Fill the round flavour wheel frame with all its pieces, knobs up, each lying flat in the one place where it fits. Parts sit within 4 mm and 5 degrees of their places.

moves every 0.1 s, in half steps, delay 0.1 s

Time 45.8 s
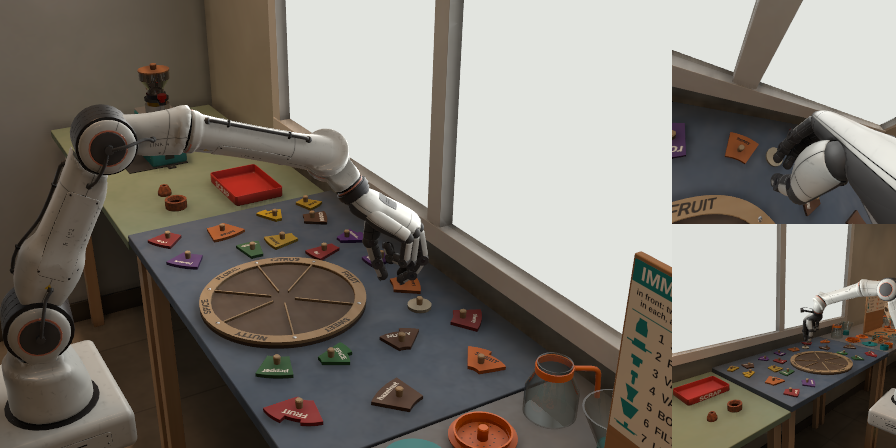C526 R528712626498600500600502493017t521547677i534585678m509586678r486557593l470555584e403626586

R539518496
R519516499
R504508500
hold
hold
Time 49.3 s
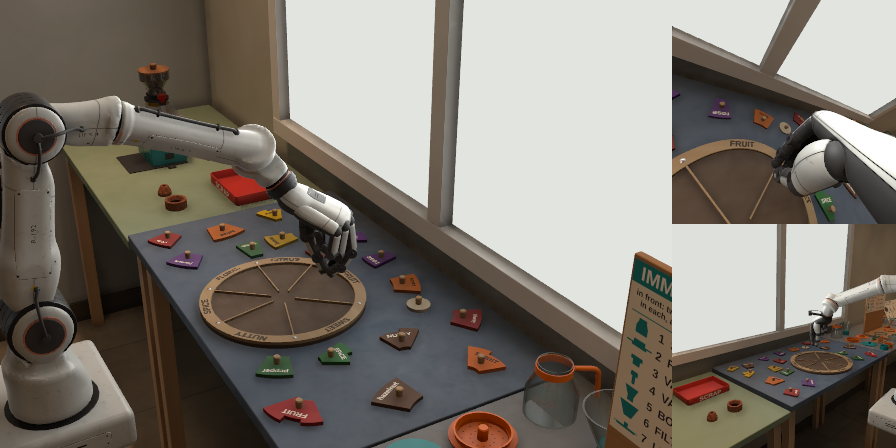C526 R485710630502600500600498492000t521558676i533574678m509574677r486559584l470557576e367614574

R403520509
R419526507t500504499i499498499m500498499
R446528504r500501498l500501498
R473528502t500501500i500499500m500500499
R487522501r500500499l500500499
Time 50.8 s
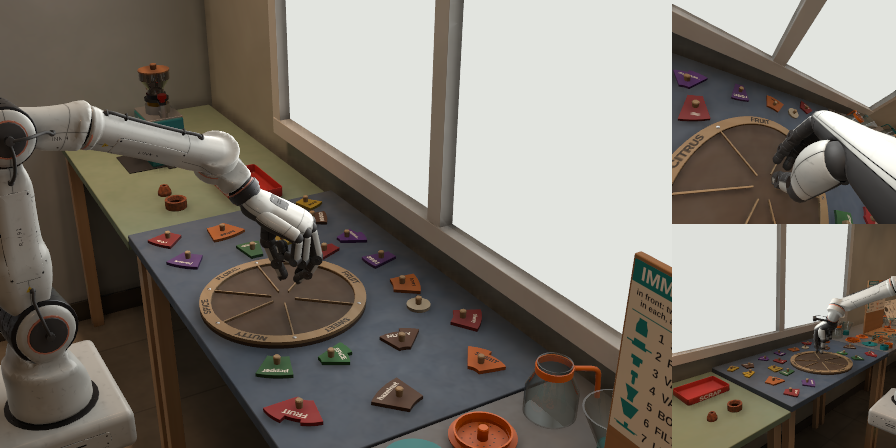C526 R476712631500600500600500493016t521548677i534585678m509585678r486559589l469556581e363613571

R593484490r500500503l501500502
R597486491l501500502
R599488490r500499502l500500502
R598494488l500499502
R597500491r500499501
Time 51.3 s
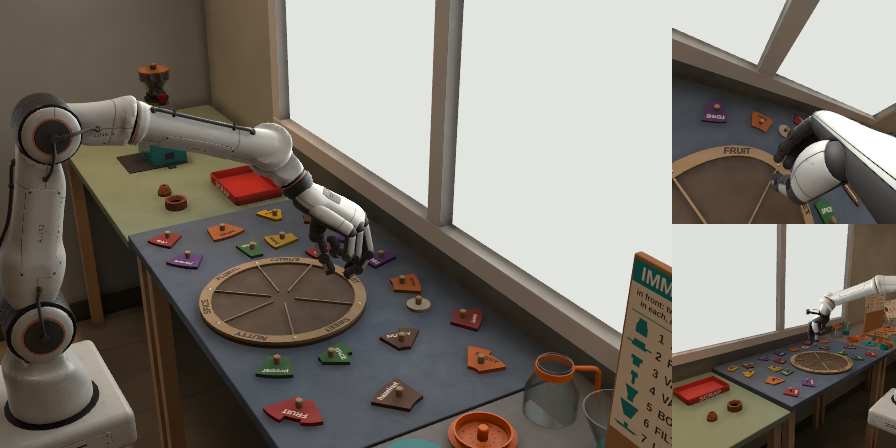C526 R502709629498600500600502493017t521547677i534586678m509586678r486558593l469556584e380616580

R597506491
R597508491l501500500
R599510490
R589512492
R572516492
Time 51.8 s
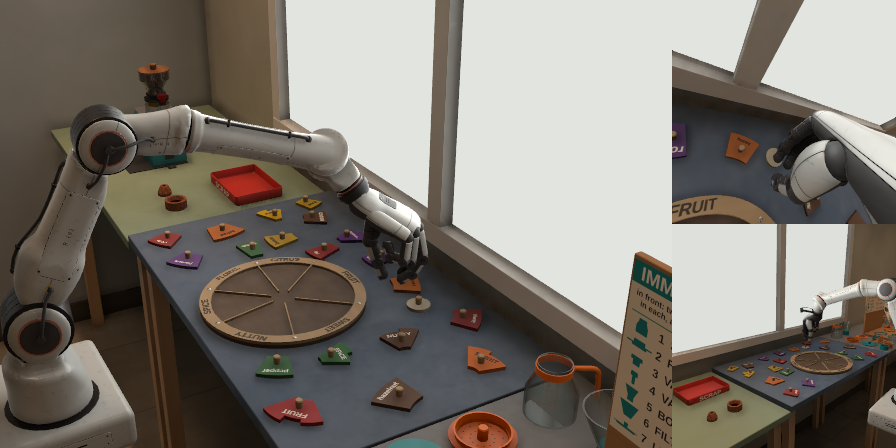C526 R528712627498600500600502493017t521547677i534586678m509586678r486557594l470555584e401625586

R551516493
R529518497
R511514500
hold
hold
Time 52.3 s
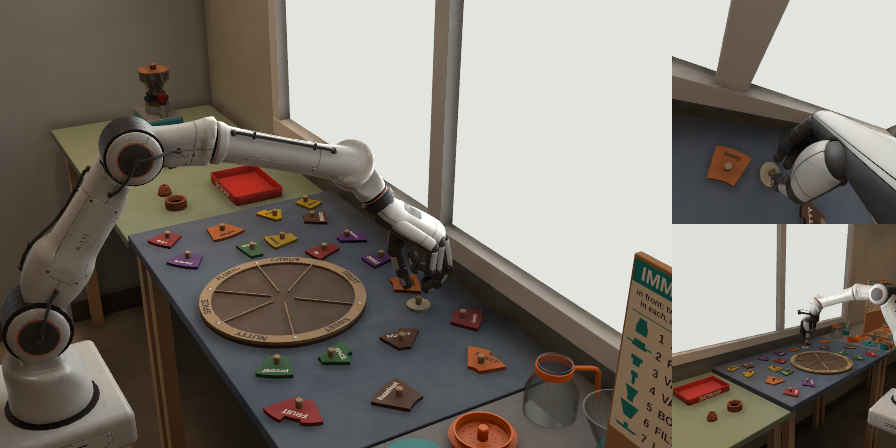C526 R536716626499600500600501493017t521547677i534586678m509586678r486557594l470555584e408629587

hold
hold
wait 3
R498508501
R498518501
R498524501
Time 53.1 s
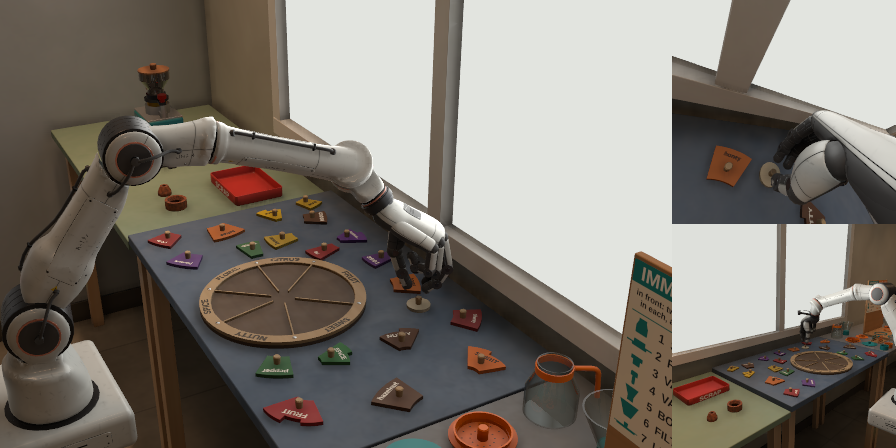C526 R536718626500600500600500492017t521547677i534586678m509586678r486557594l470555584e408629588

R497522499t500503500i500497500m500497500
R497518499t500505500i500495500m500495500
R499512498t500505500i500495500m500495500
R500504500t500505500i500495500m500495500
Rt500504500i500495500m500495500
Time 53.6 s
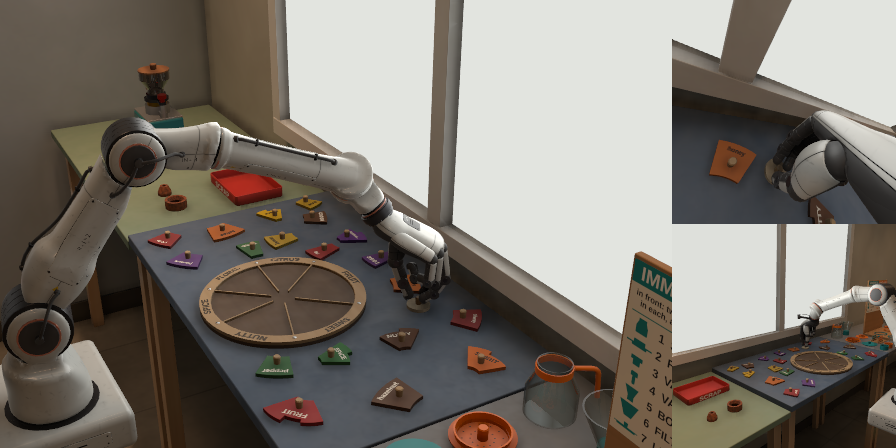C526 R536723626500600500600500493007t521552677i534581678m509581678r486557594l470555584e409630588

R497498499t500504500i500495500m500495500
Rt500501500i500498500m500499500
Rt500505498i499499499m500498498r500500499l500500499
Rt501507498i499498499m500498498r500500496l501500496
Rt500504498i499499499m500499499
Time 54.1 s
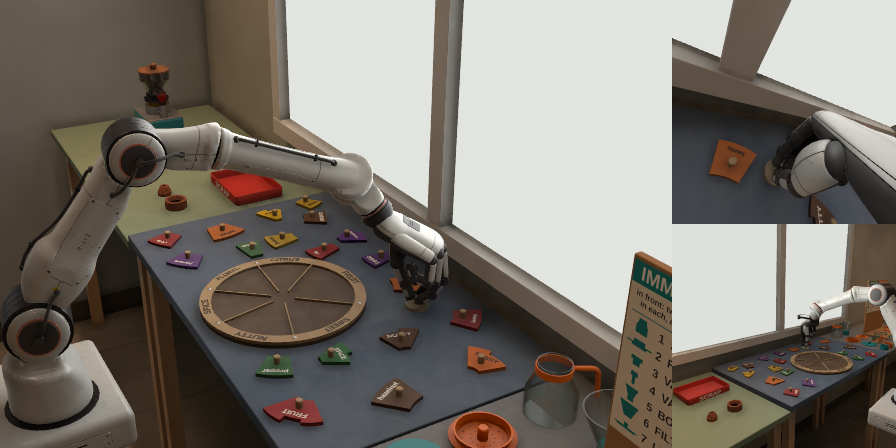C526 R536723626500600500600500492000t521555677i534577678m509577677r486557592l470555583e409629588

R497486499t500504499i500497499m500498500r500500496l501501496
R494470500t500505499r500500496l500501497
R481450501t500503500r500501496l500501497
R462442502t500502500l500501498
R433452504t500502499i499498500m500498499r499501497l500501498
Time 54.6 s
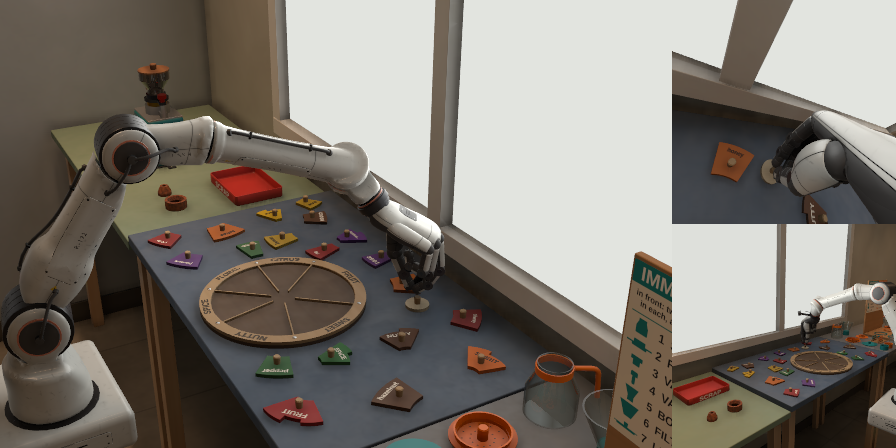C526 R532714626500600500600500492000t522559676i534575677m509575678r486558586l470557577e403626586

R409470507t500503499r499501497l500501498
R396482508m500498499l500501498
R392486509r500502498
R393490506t500501500i500499500m500499500
R393496506r500500501l501499501
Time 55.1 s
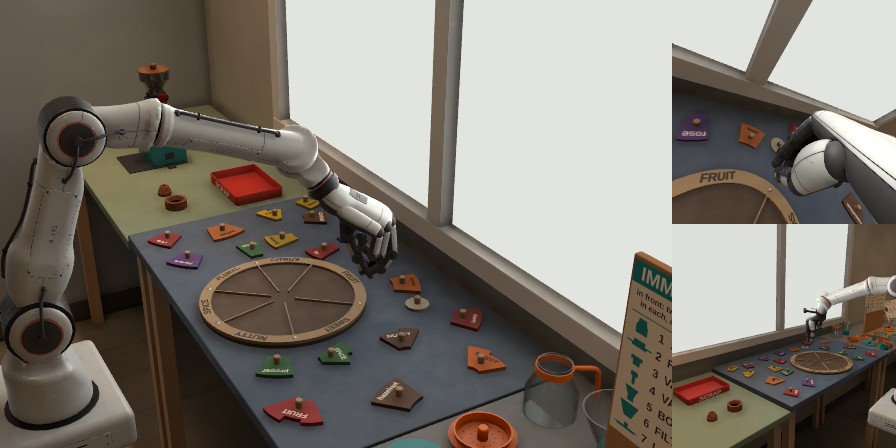C526 R505708629501600500600499492000t521559676i533574678m509574677r486560582l469558575e381616580

R394504508l501499502
R392510509r500499502
R391514507r500500502
R398516507l501500501
R410522506
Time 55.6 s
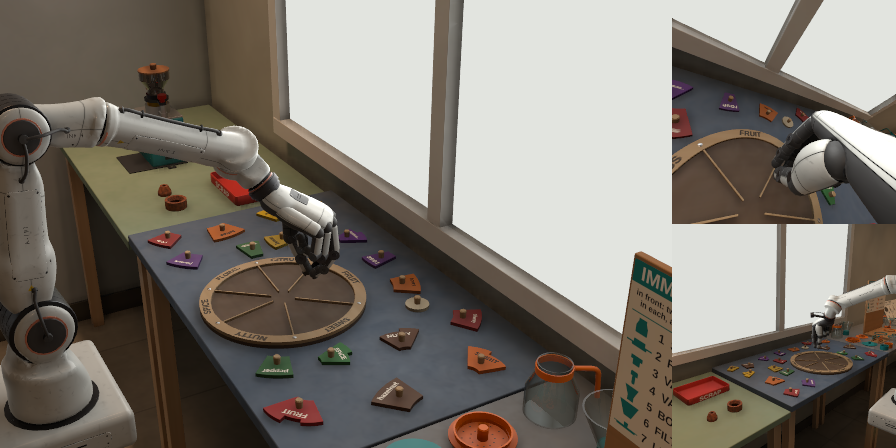C526 R476711631502600500600498492000t521559676i533574678m509574677r486559585l470557577e362613570

R431526505
R458530503
R481526501
R496514500
R499504498
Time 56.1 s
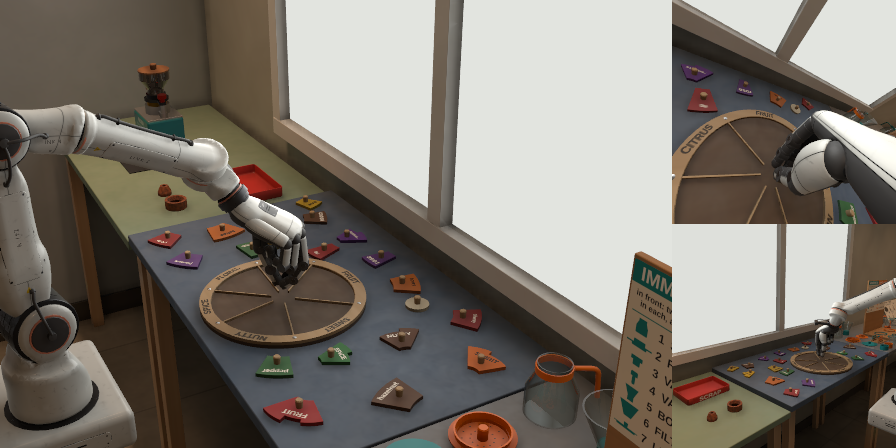C526 R466717632500600500600500492000t521559676i533574678m509574677r486559586l470557577e358614567

hold
hold
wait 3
R502500499
hold
hold
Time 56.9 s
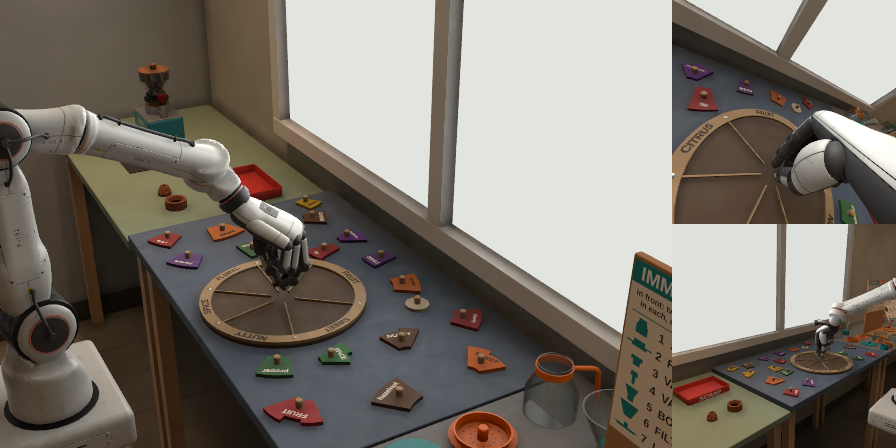C526 R466717632500600500600500493000t521559676i533574678m509574677r486559586l470557577e359613568

hold
R504488499t500501500r500499501l501500501
R514478497t500496500i500504500m500505500r500500503l500499502
R535472495t500490500i501512501m500510500r500499507l500500504
R555476494t500489500i500511500m500510500r500499507l500500504
R577480494m500506501r500499504l500500502
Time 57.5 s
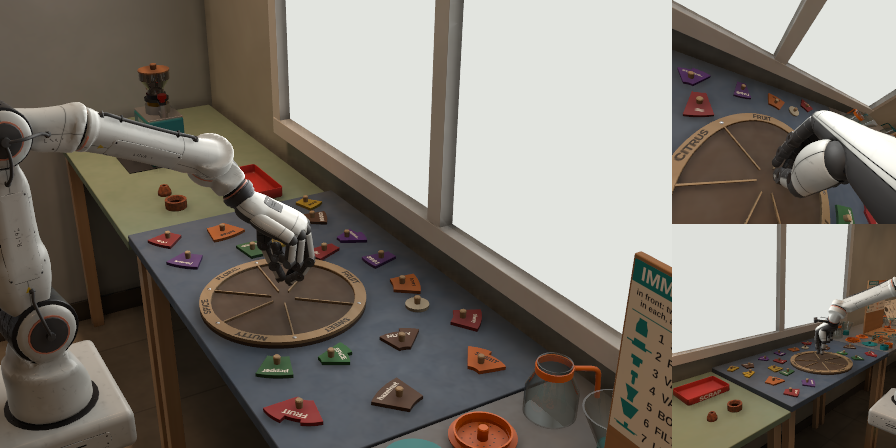C526 R471713631500600500600500493008t521552676i534582679m509582677r486558591l469557581e361613570

R591482493l500499502
R597484491
R597486491l501499502
R595492491
R595496491
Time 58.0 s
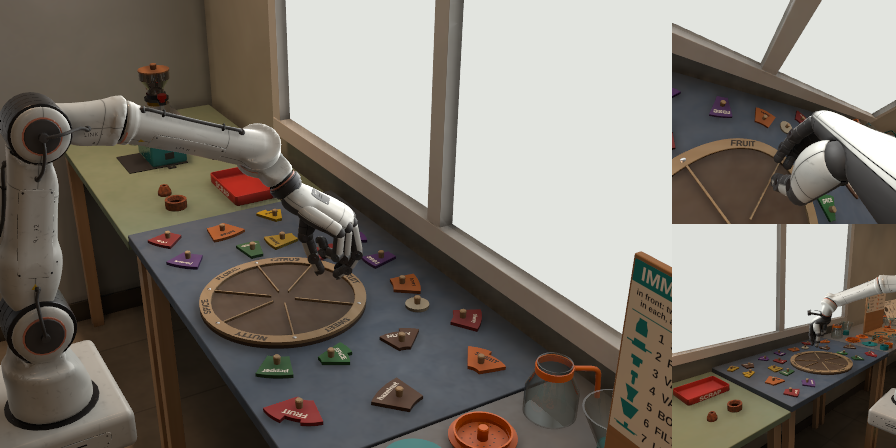C526 R496709630499600500600501493017t521547676i533586678m509585678r486557593l470556584e378616579

R597502491
R595508491
R595510491
R593510490
R580514491
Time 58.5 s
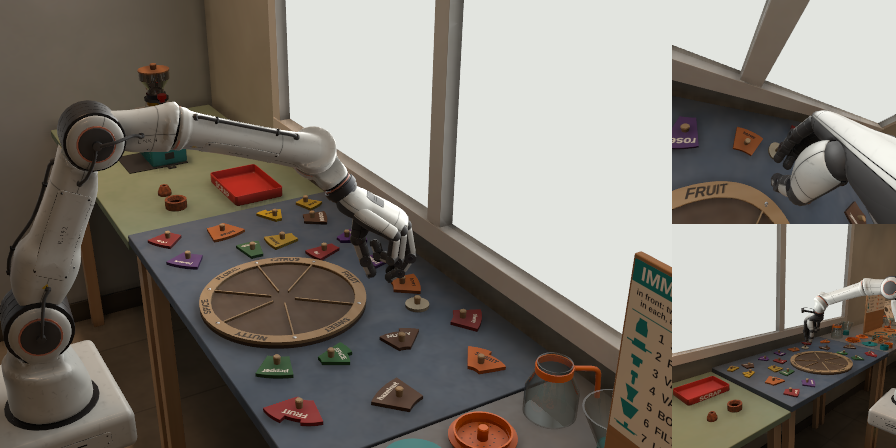C526 R523711627498600500600502493017t521547676i533586678m509585678r486557593l470555584e399623586

R564516495
R537518497
R516516498
R504508500
hold
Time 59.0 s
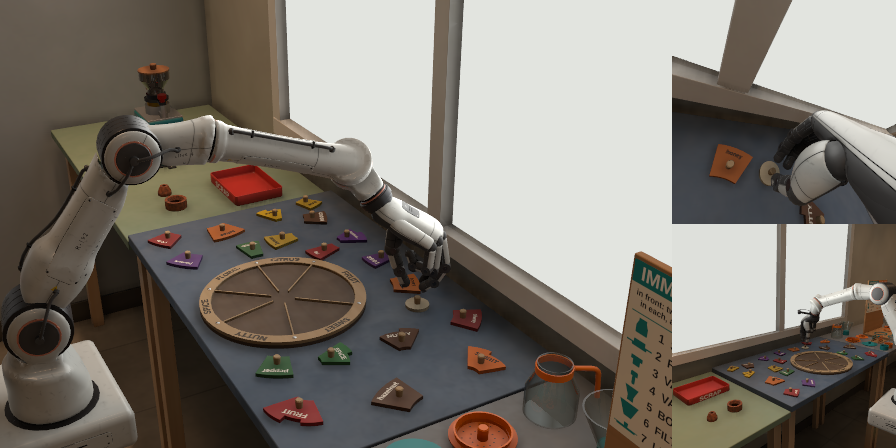C526 R535716626499600500600501493017t521547676i533586678m509585678r486557593l470555584e407628587

hold
hold
hold
hold
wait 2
R497508499
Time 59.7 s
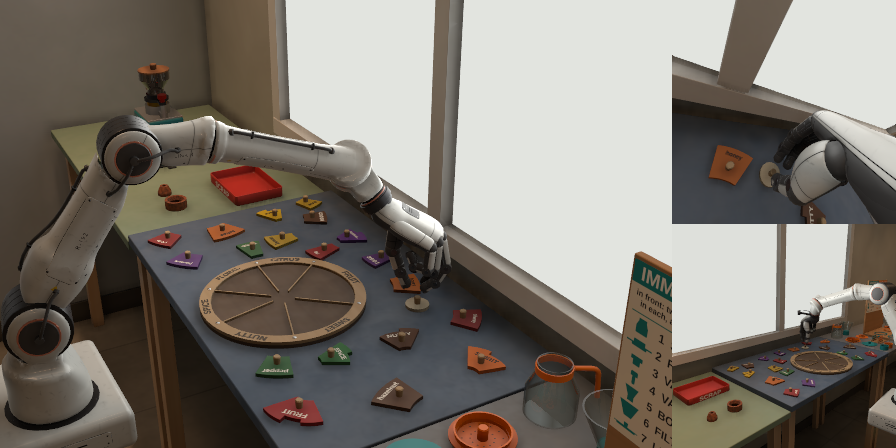C526 R535716626500600500600500492017t521547676i533586678m509585678r486557593l470555584e407628587

R497518499
R498526501
R498524501t500501501i500497500m500497500
R497518499t500504501i500495500m500494500
R499510498t500505500i500495500
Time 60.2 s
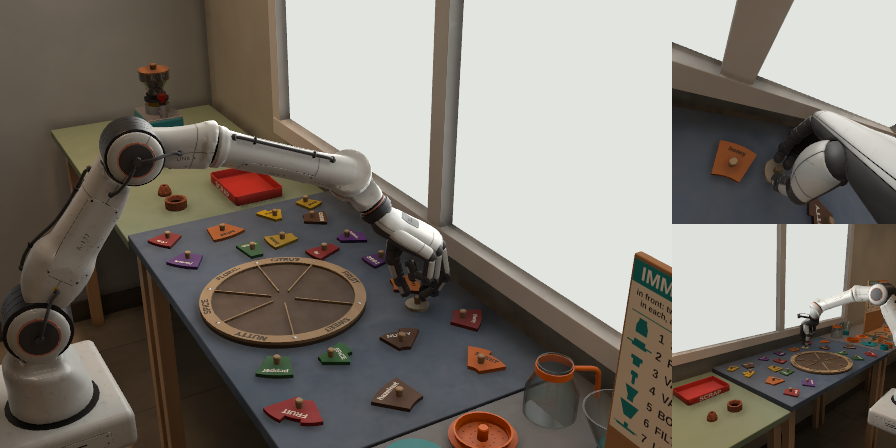C526 R535722627500600500600500493013t521548677i533583678m509582678r486557593l470555584e408629588

R499504498t500506500i500495500m500494500
Rt500506500i500495500m500494500
Rt500505500i500495500m500494500
Rt500503499i500499499m500499499
Rt500506497i499498498m500498497r500500497l500500498
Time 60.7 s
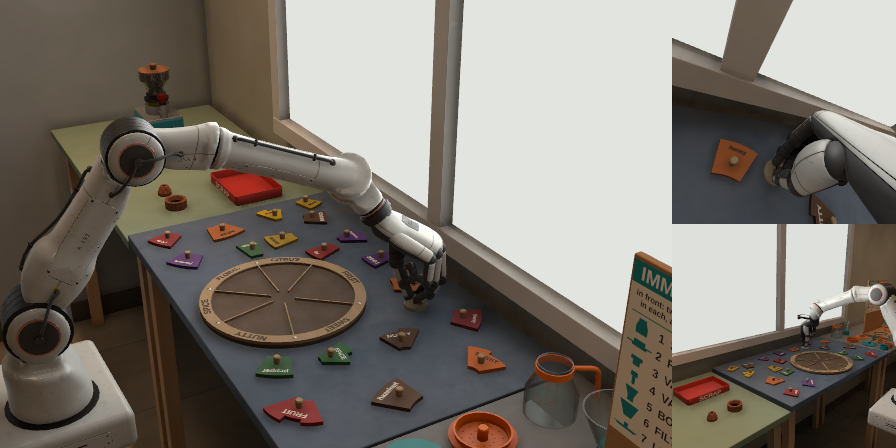C526 R535723626500600500600500492001t521554677i534578678m509575679r486557593l470555584e408629588

Rm500498498r500500496l501500496
Rt501506498i500497499m500497499r500500496l501501496
R498488501i500497500r500500496l501501496
R494472500r500500496l501501497
R481452501t500502500r500501496l500501497
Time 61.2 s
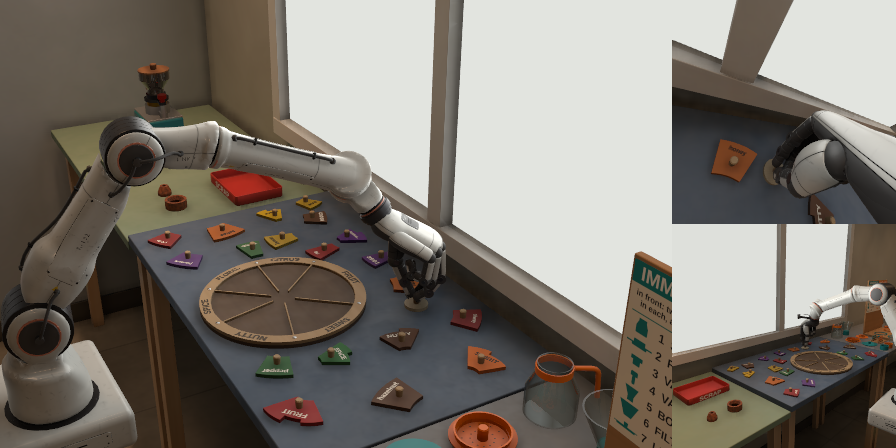C526 R535720627500600500600500492000t522559675i533575677m509574677r486557587l470557578e407629588

R464440501t500502500r500501496l500501497
R435450503t500503499r499501497l500501497
R408468505r499501497l500501498
R395480506r499502498
R391484507
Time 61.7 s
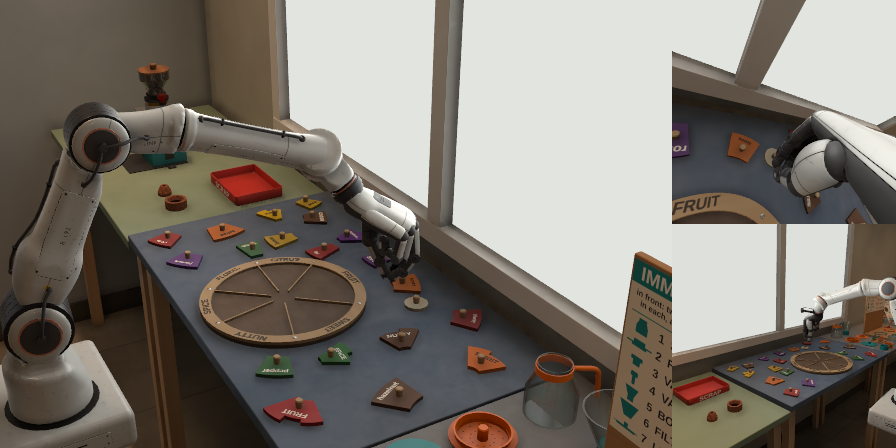C526 R516709628501600500600499492000t522559675i533575677m509574677r486559582l469558574e390619583

R396490508m500498500
R393496506t500500501m500499500r500500501l501500501
R393504506t500500501r500500502l501499502
R393510506t500501500r500500502
R395514506t500503499i500499500m500498500r500500502l501499502
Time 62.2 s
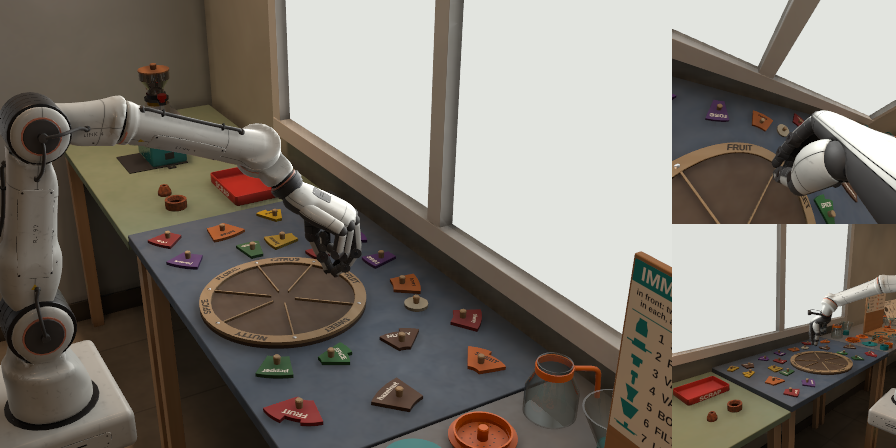C526 R487709630502600500600499492000t522558676i533575677m509573677r486559584l470558576e369614575

R398516507t500505498i500498499m500497499r500500499l501500500
R412522506t500502499i500499500m500499499r500500499
R431526505m500499499r499500500l501500500
R458528503r500500501l500500501
R483524500
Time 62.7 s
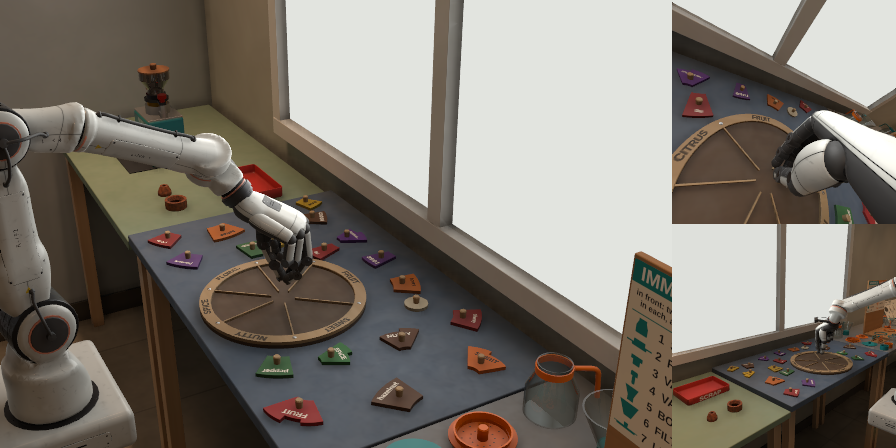C526 R466715632501600500600499493000t522559676i534575678m509573677r486559585l470558577e358614567

R496514500r500500501
Rl501499501
hold
R499500498
R499498498
R508490499t500499500i500502500m500502500r500499502l500500502
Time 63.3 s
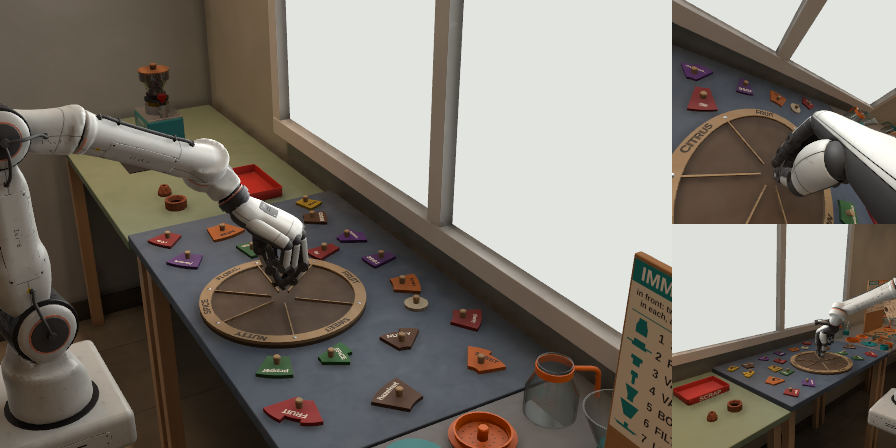C526 R466717632500600500600500493000t522559676i534575678m509573677r486559586l470557578e358614567

R518482497t500493501i500507501m500508501r500498504l501498503
R539482496t500489501i500510501m500512501r500499507l501498504
R558484495i500508500r500500506l501499504
R577486494r500500503
R590484494r500500501l500501502
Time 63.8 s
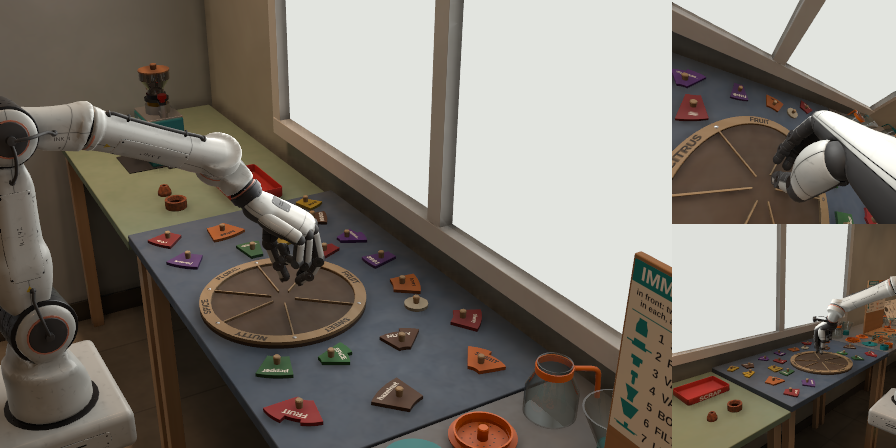C526 R476713631499600500600501493015t522548677i533584678m509585678r486557593l470555583e365614572

R595486491
R595486491
R593492492
R596496493
R595504491
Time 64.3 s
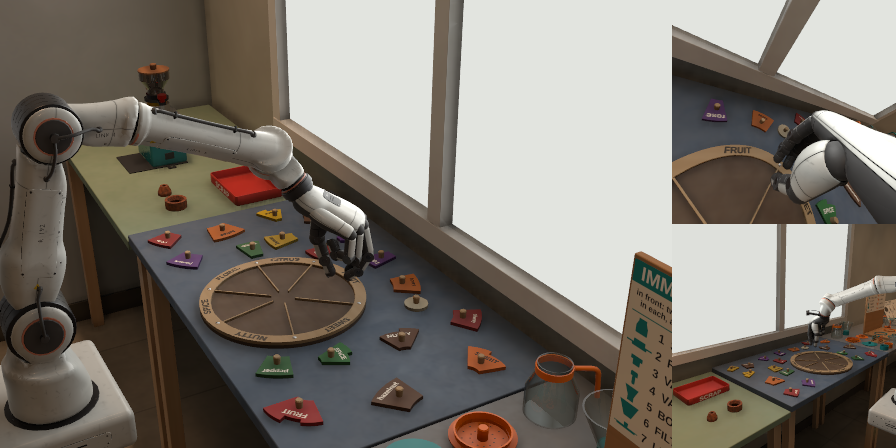C526 R502711629499600500600501493016t522548677i534585678m509586678r486557593l470556585e383617581

R595508491
R593510492
R590510494
R579512493
R562516494
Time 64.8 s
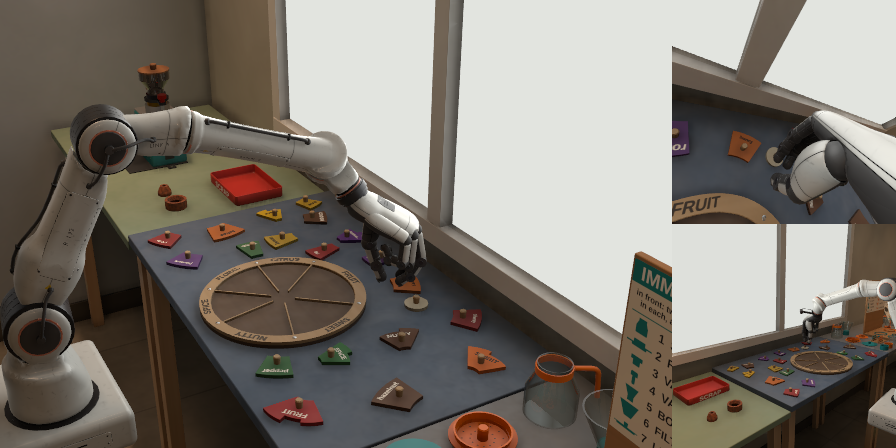C526 R527714627498600500600502493017t522548677i534585678m509586678r486557593l470556585e403626587

R539518496
R519516499
R504508500
hold
hold
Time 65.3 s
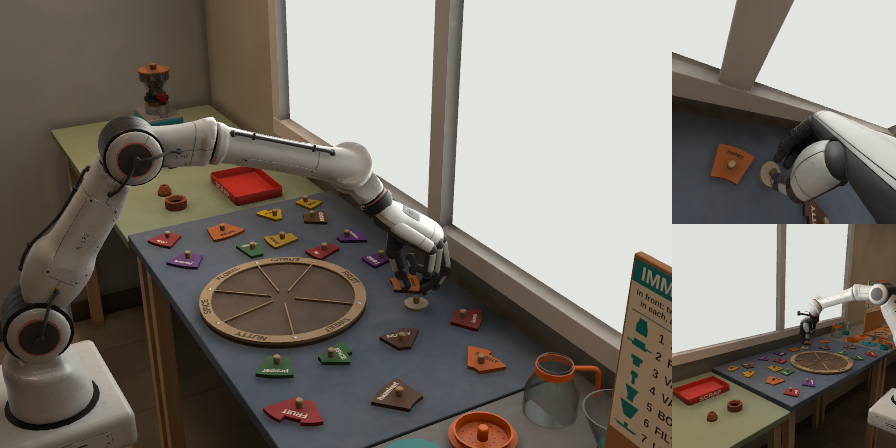C526 R535718627499600500600501492017t522548677i534585678m509586678r486557593l470556585e407629588

hold
R498510501
R498520501
R500526500
R500524500t499503500i500498500m500496500
